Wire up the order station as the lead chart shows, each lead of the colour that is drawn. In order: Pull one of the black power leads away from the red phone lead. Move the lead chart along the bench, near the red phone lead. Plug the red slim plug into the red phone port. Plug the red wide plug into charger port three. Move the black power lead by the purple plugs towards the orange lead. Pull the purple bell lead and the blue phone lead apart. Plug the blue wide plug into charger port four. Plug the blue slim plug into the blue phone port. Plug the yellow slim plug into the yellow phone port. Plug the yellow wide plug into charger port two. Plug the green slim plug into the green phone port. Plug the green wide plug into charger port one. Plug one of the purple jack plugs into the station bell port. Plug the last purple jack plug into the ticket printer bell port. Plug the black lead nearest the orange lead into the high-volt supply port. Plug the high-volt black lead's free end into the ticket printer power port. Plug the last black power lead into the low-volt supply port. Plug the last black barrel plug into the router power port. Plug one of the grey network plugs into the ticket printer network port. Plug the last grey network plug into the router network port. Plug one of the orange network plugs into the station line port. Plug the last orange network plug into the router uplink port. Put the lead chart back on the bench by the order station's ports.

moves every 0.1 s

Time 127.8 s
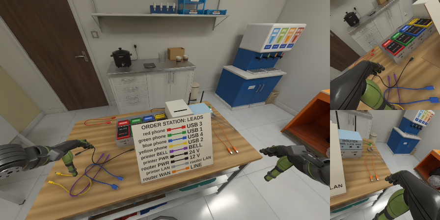C538 R595605302477597512547500588096t515488623i521604625m504606626r488607622l472604602e617597211 L411612310518598500503500400096t515513623i521394624m504394625r488393622l472395602e368536223 E504539

R500500501500500501500t500501500i500499500m500499499r500499500l500499500 L502499500t500497501i500501501m500501500r500501500l500501501
R499501508498498504500t500511502i500488501m500488500r500488500l500491505 L508499503498498497500t500482502i500516501m500512500r500512500l500509505
R497501516495495508500t500513501l500492504 L515499506496496494500
R495502526492492513500t500514500i500491499m500488500r500490499 L521500509494495491500t500486501m500512500r500510499l500508504
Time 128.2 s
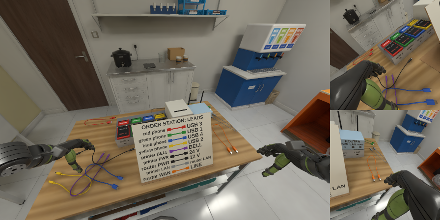C538 R594606306471595508544506590083t515497625i521593626m504596625r488597622l472598606e620594216 L414612311522598498506497400078t515499625i521408626m504403625r488403622l472402606e367538226 E504539

R493504532490491517500t500511500i500492499m500488500r500489500l501489503 L524500510493494489500t500490500i500509500m500512500r500511500l501510503
R493504533491490516500i500496500m500493500r500493500l500495502 L524500510492493489500t500497500i500506500m500512500r500511500l501511503
R493503530492489514500t500511500i500495500r500492500l500495501 L522500509493493489500t500496500i500505500m500505500r500505500
R493502528493489513500t500505500i500495500m500496500 L521500507493494490500t500501500i499500500r500504500l500503500
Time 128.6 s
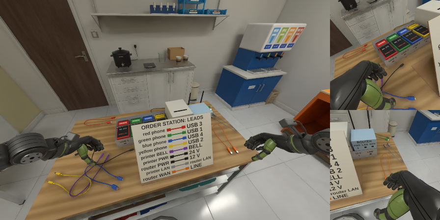C538 R590608317451586488526528592063t515509625i521587626m504587625r488587622l473587610e627583230 L425612314538592491514484402060t515491625i521416625m504416625r488415622l473414609e365545234 E504539

R494502528494489511500t500510500i500494500r500496500l500498499 L520499506493494490500t501491499i500505500m500501499
R493503528495489510500t501523497i500487499m500491499e488518545 L518499506493494491500t500498500i500501500m500503500r500503500
R491503528494488509500t500498500i500499500m500499500e482523548 L518500506494495491500t501489499i500508500m500505500
R489505534494486509500i500503500e476517557 L521500507493494489500t500502500i500499500m500501500
